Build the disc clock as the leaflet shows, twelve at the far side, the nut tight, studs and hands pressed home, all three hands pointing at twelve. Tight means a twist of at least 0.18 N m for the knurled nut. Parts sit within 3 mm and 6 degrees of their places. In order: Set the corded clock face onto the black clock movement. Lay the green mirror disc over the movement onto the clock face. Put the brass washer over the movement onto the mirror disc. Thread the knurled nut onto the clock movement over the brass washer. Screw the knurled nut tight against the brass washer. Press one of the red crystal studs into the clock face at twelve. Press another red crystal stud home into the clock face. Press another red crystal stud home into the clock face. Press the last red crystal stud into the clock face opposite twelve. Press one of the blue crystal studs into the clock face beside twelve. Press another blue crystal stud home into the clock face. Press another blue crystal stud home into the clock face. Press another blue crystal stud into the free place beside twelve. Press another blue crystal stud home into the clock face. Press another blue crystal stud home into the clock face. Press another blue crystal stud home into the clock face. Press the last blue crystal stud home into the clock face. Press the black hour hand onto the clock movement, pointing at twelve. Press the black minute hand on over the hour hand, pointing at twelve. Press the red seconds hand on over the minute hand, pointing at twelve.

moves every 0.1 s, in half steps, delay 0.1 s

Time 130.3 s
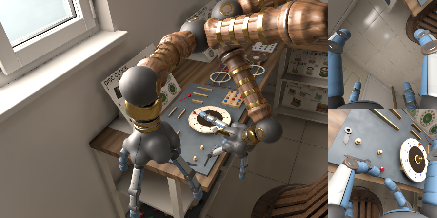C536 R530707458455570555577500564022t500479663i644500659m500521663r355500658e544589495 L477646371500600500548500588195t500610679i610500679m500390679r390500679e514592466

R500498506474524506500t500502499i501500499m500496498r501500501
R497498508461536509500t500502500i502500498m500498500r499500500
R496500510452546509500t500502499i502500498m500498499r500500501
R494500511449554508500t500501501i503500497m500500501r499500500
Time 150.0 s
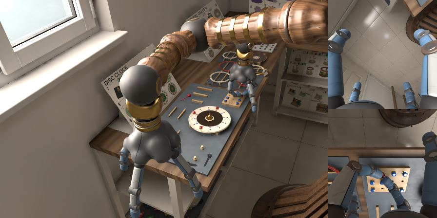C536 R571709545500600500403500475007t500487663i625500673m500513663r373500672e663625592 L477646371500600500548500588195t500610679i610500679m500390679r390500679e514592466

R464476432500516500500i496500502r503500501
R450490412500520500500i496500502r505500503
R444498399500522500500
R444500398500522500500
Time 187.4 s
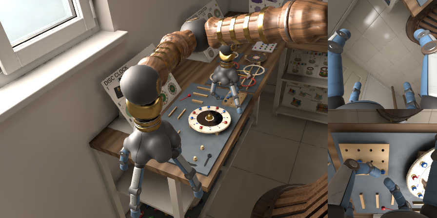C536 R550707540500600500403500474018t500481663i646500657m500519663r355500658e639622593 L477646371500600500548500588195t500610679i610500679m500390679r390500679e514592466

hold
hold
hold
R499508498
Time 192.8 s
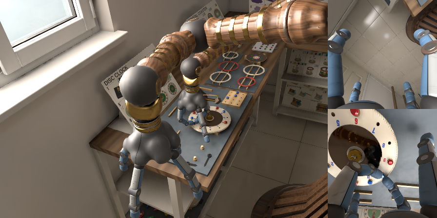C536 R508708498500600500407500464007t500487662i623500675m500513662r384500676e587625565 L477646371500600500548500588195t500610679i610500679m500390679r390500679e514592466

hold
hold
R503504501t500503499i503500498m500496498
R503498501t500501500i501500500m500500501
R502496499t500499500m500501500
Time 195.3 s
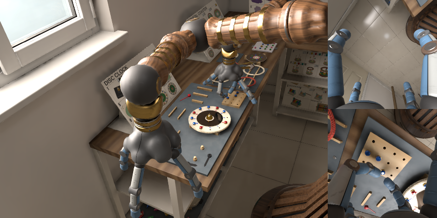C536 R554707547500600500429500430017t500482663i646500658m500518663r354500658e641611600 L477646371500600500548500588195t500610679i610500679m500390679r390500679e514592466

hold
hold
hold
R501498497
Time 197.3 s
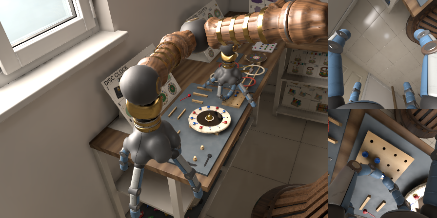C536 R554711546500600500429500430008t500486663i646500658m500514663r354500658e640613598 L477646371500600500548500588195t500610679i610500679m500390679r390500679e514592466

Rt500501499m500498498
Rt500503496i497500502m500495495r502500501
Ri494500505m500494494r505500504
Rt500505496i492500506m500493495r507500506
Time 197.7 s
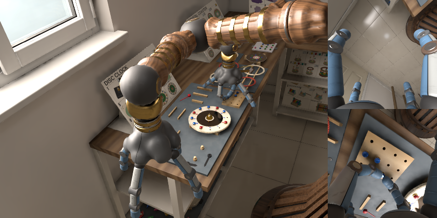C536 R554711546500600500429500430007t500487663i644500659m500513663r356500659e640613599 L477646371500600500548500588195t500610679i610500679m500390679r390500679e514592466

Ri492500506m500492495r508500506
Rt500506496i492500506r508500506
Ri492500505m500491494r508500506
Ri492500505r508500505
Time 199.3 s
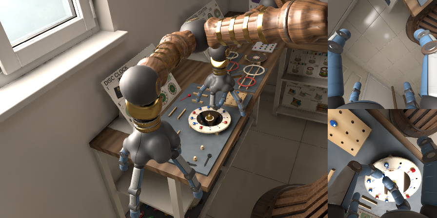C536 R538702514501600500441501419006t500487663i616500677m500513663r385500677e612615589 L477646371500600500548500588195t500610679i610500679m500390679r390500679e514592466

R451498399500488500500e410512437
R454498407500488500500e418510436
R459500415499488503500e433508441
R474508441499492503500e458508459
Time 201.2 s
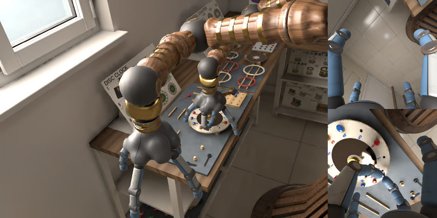C536 R524704486500600500451500413006t500487663i616500677m500513663r385500677e586619569 L477646371500600500548500588195t500610679i610500679m500390679r390500679e514592466

R504512499
R502508499
hold
hold
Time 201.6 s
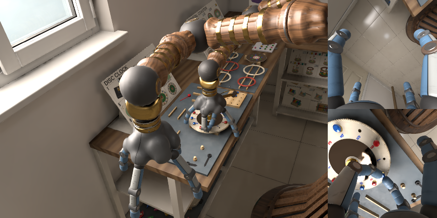C536 R525706486500600500451500413006t500487663i616500677m500513663r385500677e586620568 L477646371500600500548500588195t500610679i610500679m500390679r390500679e514592466

hold
R502504499
R502510499
R502514499
R503512501
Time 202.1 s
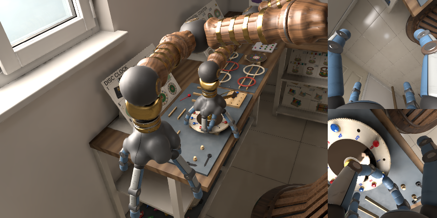C536 R525708486500600500451500413006t500487663i616500677m500513663r385500677e587621568 L477646371500600500548500588195t500610679i610500679m500390679r390500679e514592466

hold
R503510501
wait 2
R503504501t500503498m500495498
R503498501t500500501m500499500
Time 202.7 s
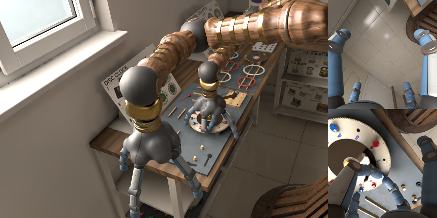C536 R525708486500600500451500413007t500487663i616500677m500513663r385500677e587621568 L477646371500600500548500588195t500610679i610500679m500390679r390500679e514592466

R503496501t500499500m500501500
R503492501t500498500m500502500
R503482501t500497500m500503500
R505476502t500495500i509500496m500505500r491500496
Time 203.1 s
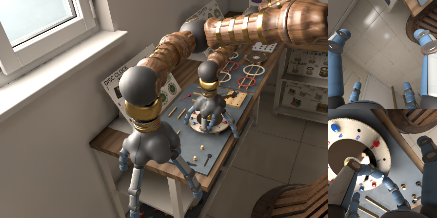C536 R525707486500600500451500413009t500486663i616500677m500515663r385500677e587621568 L477646371500600500548500588195t500610679i610500679m500390679r390500679e514592466

R518480523500508500500i517500491r481500490e517490521
R534488547500518500500i517500490r482500490e544496539
R551494574500528500500i516500489m500501500r484500489e574504554
R563498593500536500500i514500489r487500491e596508563
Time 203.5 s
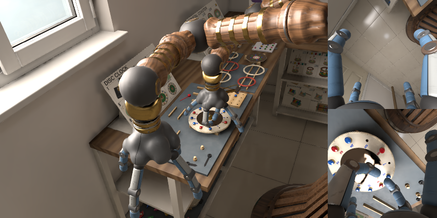C536 R531703496500600500441500419018t500481663i634500667m500519663r366500666e596620577 L477646370500600500548500588195t500610679i610500679m500390679r390500679e514592466

R567498602500538500500i511500491r490500493e609506562
R570498603499538498500r494500495e613502556
R570500603499538498500r498500498e615498549
R570500603502538499500i502500499r498500498e613494541
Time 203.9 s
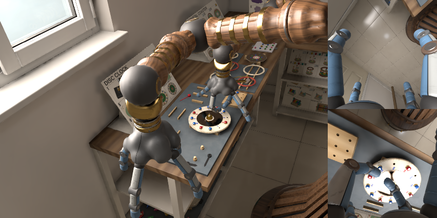C536 R544703516499600499422499437018t500481663i644500659m500519663r356500660e615621587 L477646371500600500548500588195t500610679i610500679m500390679r390500679e514592466

R569500602502538499500r495500496e613490534
R566500600501538497500
R565500597501536497500r498500498
R558502585499532498500
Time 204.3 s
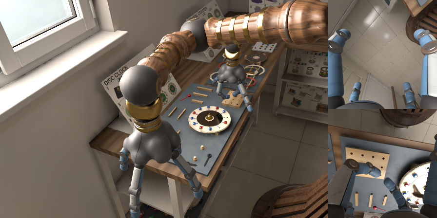C536 R559703541499600500406499465018t500481663i646500658m500519663r354500657e647619596 L477646371500600500548500588195t500610679i610500679m500390679r390500679e514592466

R538516556500520500500
R517526526502510499500
R504518505
hold
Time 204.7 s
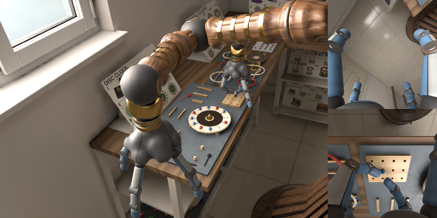C536 R565707549499600500403499475018t500481663i646500658m500519663r354500658e657619596 L478646371500600500548500588195t500610679i610500679m500390679r390500679e514592466

R501498497
hold
hold
hold
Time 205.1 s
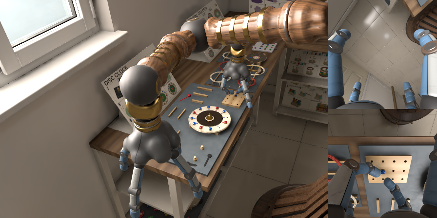C536 R565707549500600500403500475018t500481663i646500658m500519663r354500658e656619596 L477646371500600500548500588195t500610679i610500679m500390679r390500679e514592466

hold
R499498496
hold
hold
hold
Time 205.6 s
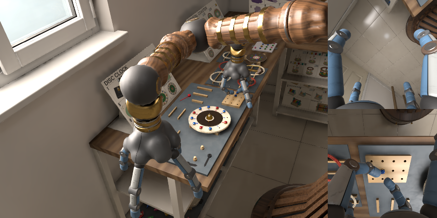C536 R564707549500600500403500475018t500481663i646500658m500519663r354500658e656619596 L477646371500600500548500588195t500610679i610500679m500390679r390500679e514592466

R503510497
R503520497
R501520497
R502512499
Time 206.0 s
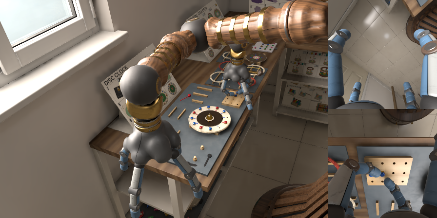C536 R565711549500600500403500475018t500481663i646500658m500519663r354500658e656621595 L477646371500600500548500588195t500610679i610500679m500390679r390500679e514592466

hold
hold
R499498498t500503500m500497500
Rt500505500m500495500
Rt500505500m500495500
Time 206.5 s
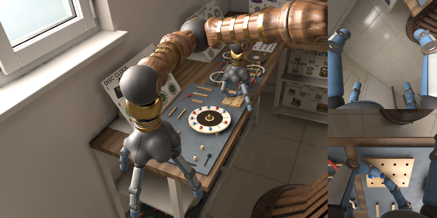C536 R565711549500600500403500475017t500482663i646500658m500518663r354500658e656621595 L477646371500600500548500588195t500610679i610500679m500390679r390500679e514592466

Rt500505500m500495500
Rt500505500m500495500
Rt500501499m500499499
Rt500502497i499500501m500495496r502500502
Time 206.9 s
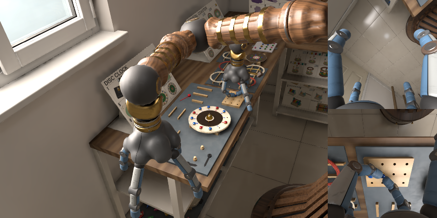C536 R564711549500600500403500475007t500488664i646500658m500514664r354500658e656621595 L477646371500600500548500588195t500610679i610500679m500390679r390500679e514592466

Ri496500504m500494495r506500505
Rt500504497i493500506m500493495r507500506
Rt500505497i492500507r508500506
Ri492500506m500492495r508500506
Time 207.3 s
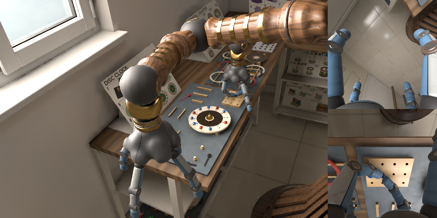C536 R564711549500600500403500475007t500487663i642500661m500513663r359500662e656621595 L477646371500600500548500588195t500610679i610500679m500390679r390500679e514592466

Rt500506496i492500506m500491494r508500506
Ri492500505r508500505
R502498499i492500505r508500505
R502488499i492500505r508500505
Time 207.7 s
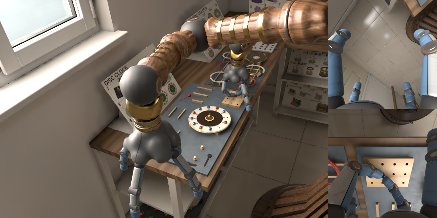C536 R564711549500600500403500475007t500487663i632500668m500513663r368500669e656621595 L477646371500600500548500588195t500610679i610500679m500390679r390500679e514592466

R500474494i492500505r508500505
R493464477500498500500i493500504r507500504
R483462457500496500500
R469476424500494500500
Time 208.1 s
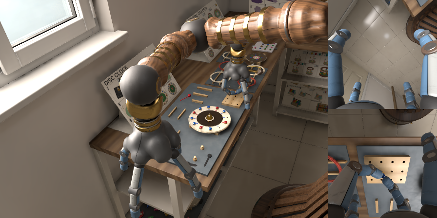C536 R564707547500600500403500475007t500487663i623500674m500513663r378500675e655620596 L477646371500600500548500588195t500610679i610500679m500390679r390500679e514592466

R458492401500492500500i498500501r502500501e409528476
R453498388500492500500e395530469
R454500385500492500500e396534460
R456500391500492500500
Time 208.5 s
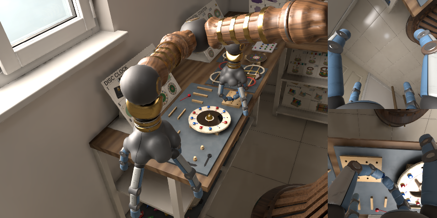C536 R556703528500600500405500469007t500487663i620500676m500513663r381500676e638625591 L477646371500600500548500588195t500610679i610500679m500390679r390500679e514592466

R461498404500492500500
R473498427
R483500453499498503500
R494498479499498503500
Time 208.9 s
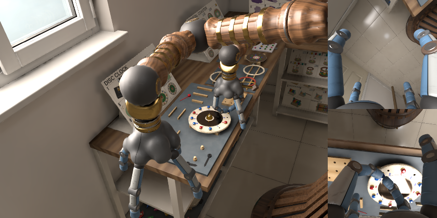C536 R547704507501600500406501465007t500487663i620500676m500513663r381500676e620631581 L477646371500600500548500588195t500610679i610500679m500390679r390500679e514592466

R500498494
hold
hold
hold
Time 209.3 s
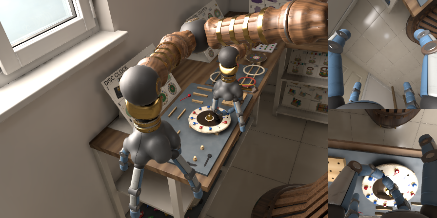C536 R546704504500600500407500464007t500487663i620500676m500513663r381500676e618632580 L477646371500600500548500588195t500610679i610500679m500390679r390500679e514592466

hold
R503500501
hold
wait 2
R502506499
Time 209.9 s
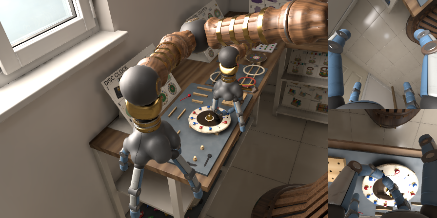C536 R546704504500600500407500464007t500487663i620500676m500513663r381500676e618632580 L477646371500600500548500588195t500610679i610500679m500390679r390500679e514592466

R502512499
R502512499
R502508499
R502504499
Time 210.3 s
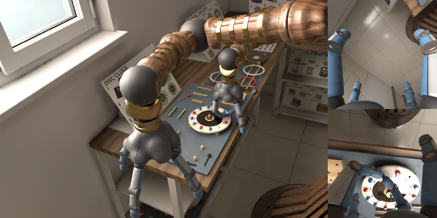C536 R546706504500600500407500464007t500487663i620500676m500513663r381500676e619633579 L477646371500600500548500588195t500610679i610500679m500390679r390500679e514592466

hold
hold
R500504500
R500510500
R502514499
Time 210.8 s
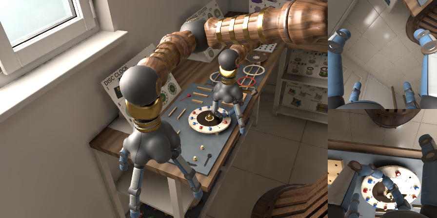C536 R546707505500600500407500464007t500487663i620500676m500513663r381500676e619633579 L477646371500600500548500588195t500610679i610500679m500390679r390500679e514592466

R502512499
R502512499
hold
hold
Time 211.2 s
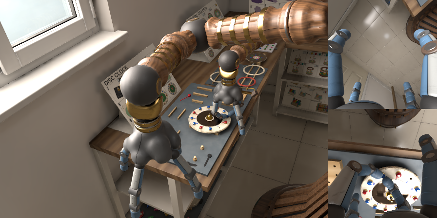C536 R546708504499600500407499464007t500487662i620500676m500514662r381500676e619633579 L477646371500600500548500588195t500610679i610500679m500390679r390500679e514592466

R502504499t500503499m500495498
R502498499t500500501m500499500
R502496499t500499500m500501500
R502494499t500498500m500502500
R502484499t500497500m500503500
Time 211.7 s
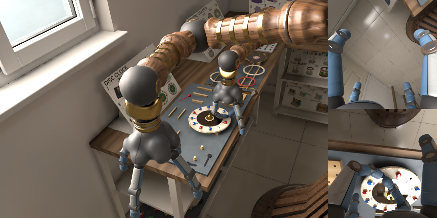C536 R546708504500600500407500464007t500487663i620500676m500513663r381500676e619633579 L477646371500600500548500588195t500610679i610500679m500390679r390500679e514592466

R503476503t500495500i513500492m500504500r487500492
R513478521500498500500i519500488m500504500r480500488
R523486547500496500500i520500486r480500487
R534494575500494500500i514500490r486500489e553464546
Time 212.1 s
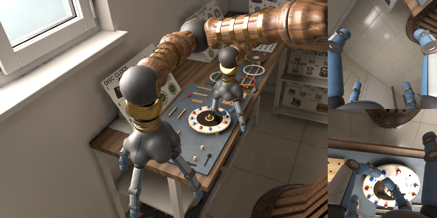C536 R547704506500600500407500463016t500482663i630500670m500517663r370500670e620632581 L477646371500600500548500588195t500610679i610500679m500390679r390500679e514592466

R544498594500492500500i508500493r492500493
R549498601500492500500i505500496r495500495
R548498603500492500500r496500497
R548500603501492497500
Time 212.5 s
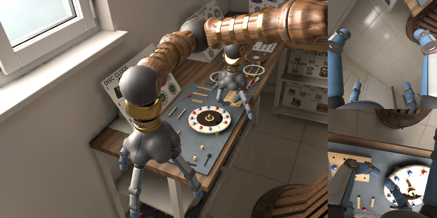C536 R555703525499600500409499458018t500481663i644500659m500519663r356500659e636623592 L477646371500600500548500588195t500610679i610500679m500390679r390500679e514592466

R547500602501492497500
R543500597500492500500
R540502583500492500500e558456522
R525514552i500500499
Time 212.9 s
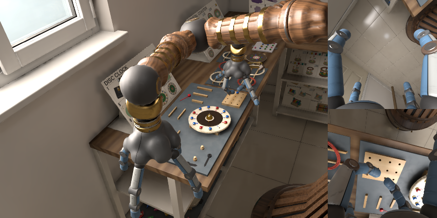C536 R565704548499600500412499452018t500481663i646500658m500519663r354500657e654613599 L477646371500600500548500588195t500610679i610500679m500390679r390500679e514592466

R511522522
R503516503i501500499
R501504497i503500497
Ri503500497
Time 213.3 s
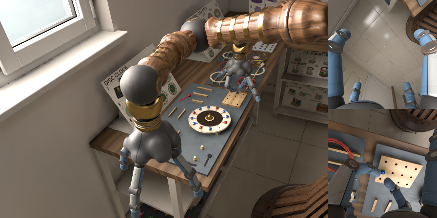C536 R568707556500600500413499451018t500481663i642500661m500519663r354500658e659611600 L477646371500600500548500588195t500610679i610500679m500390679r390500679e514592466

Ri505500496
hold
Ri505500496
hold
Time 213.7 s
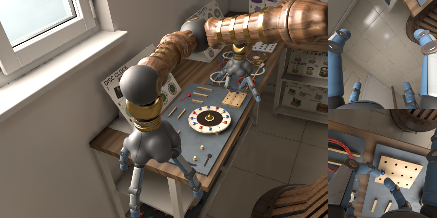C536 R568707556500600500413500451018t500481663i644500659m500519663r354500658e659611600 L477646371500600500548500588195t500610679i610500679m500390679r390500679e514592466

R499498496
hold
hold
hold
R502510499
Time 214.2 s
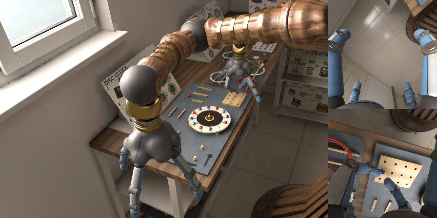C536 R568707555500600500413500451018t500481663i646500657m500519663r354500658e659611600 L477646371500600500548500588195t500610679i610500679m500390679r390500679e514592466

R502520499
R502518499
R502510499
R501504497
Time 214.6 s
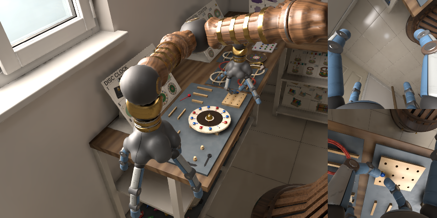C536 R568710556500600500413500451018t500481663i646500657m500519663r354500658e659612600 L477646371500600500548500588195t500610679i610500679m500390679r390500679e514592466

hold
Rt500503500m500497500
Rt500505500m500495500
hold
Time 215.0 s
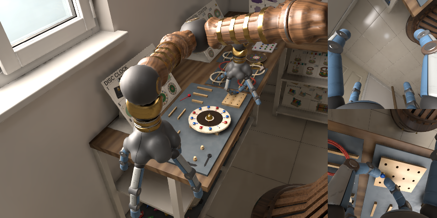C536 R568711556500600500413500451017t500482663i646500657m500518663r354500658e659613600 L477646371500600500548500588195t500610679i610500679m500390679r390500679e514592466

Rt500505500m500495500
Rt500505500m500495500
Rt500505500m500495500
Rt500501498i499500501m500497497r501500500
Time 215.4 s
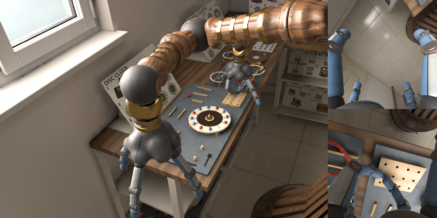C536 R568711556500600500413500451007t500487663i646500657m500514664r354500658e659613600 L477646371500600500548500588195t500610679i610500679m500390679r390500679e514592466

Rt500503496i496500504m500494494r503500503
Ri494500505r505500504
Rt500505497i493500506m500493496r504500504
Rt500506497i494500505m500492495r506500504
